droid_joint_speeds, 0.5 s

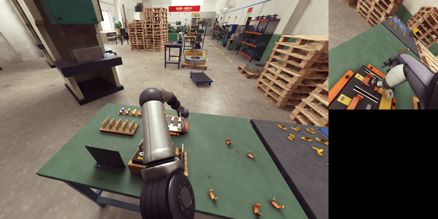R joints 138 55 -74 67 -13 -54 117, 37 -697 929, -2 -18 -98, -99 11 0, 25, tips 13 13 105, 13 65 105, 6 36 60, -8 34 52. Torso joints 771. Base. Head -80 38. Camera 65 -88 1457, 14 -78 -62, -98 -17 0

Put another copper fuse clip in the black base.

[0.09, 0.14, -0.51, 0.14, 0.38, -0.19, 0.45, 0.69, 0.000, 0.000, 0.000, 0.000, 0.000, 0.000, 0.000, 0.000, 0.000, 0.000, 0.000, 0.003, 0.000, 0.000, 0.000, 0.000, 0.00, 0.00]
